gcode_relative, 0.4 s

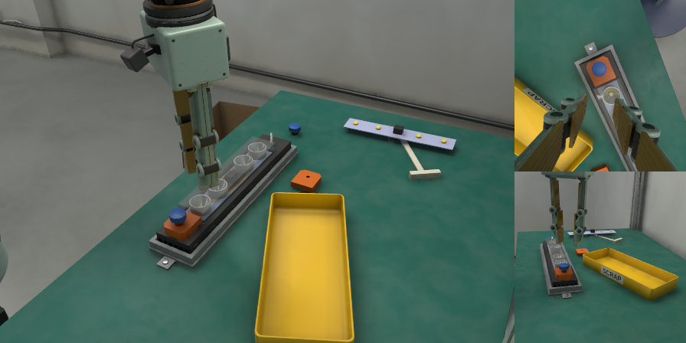R 262 -505 145, 1 0 -100, 55 83 0, 42. Camera -242 -914 578, 70 42 -57, 49 -87 -4

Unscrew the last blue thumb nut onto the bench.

G91 G1 X-43.3 Y18.7 Z-11.2 A-0.1 B0.1 C-18.6 S42.5
